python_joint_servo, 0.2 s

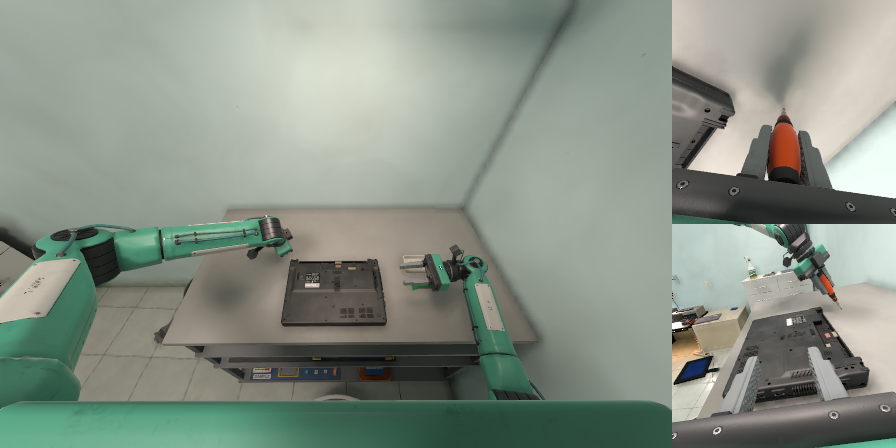R joints 10 18 6 79 -81 99 -90, 526 -228 118, -1 99 -12, 100 1 0, 50. L joints 70 37 -100 92 43 -57 12, 676 194 88, 48 1 -88, 76 49 42, 26. Torso joints 767. Base. Head 0 46. Camera 136 0 759, 69 0 -72, 0 -100 0
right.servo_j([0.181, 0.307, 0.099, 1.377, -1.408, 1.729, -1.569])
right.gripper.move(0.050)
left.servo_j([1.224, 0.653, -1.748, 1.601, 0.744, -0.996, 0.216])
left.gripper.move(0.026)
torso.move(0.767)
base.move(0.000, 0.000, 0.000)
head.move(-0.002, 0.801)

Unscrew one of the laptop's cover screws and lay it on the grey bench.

left.servo_j([1.220, 0.657, -1.748, 1.607, 0.741, -0.997, 0.221])
left.gripper.move(0.000)
